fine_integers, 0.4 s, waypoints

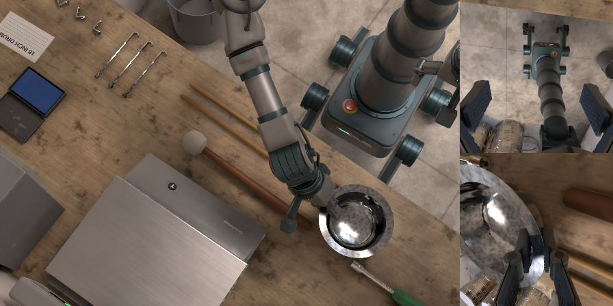R 551 33 43, -4 49 -87, 7 -87 -49, 11. L 372 96 371, 0 0 -100, 0 -100 0, 96. Camera 915 1 1403, -25 -15 -96, -52 85 1
55065,3307,4319,-26221,-1106,244,1139,37166,9640,37126,31411,-7,-42,9599

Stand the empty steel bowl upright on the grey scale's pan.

56904,1635,12291,-26237,-408,100,0,37132,9616,37148,31417,-8,-16,9600
